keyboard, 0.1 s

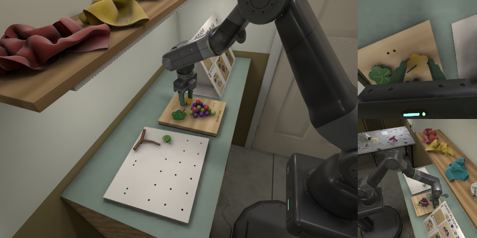R -1 541 693, 0 100 1, 59 -1 81, 52. Base. Camera 583, -4 69 72, 100 6 0

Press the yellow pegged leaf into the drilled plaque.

> r2 x10
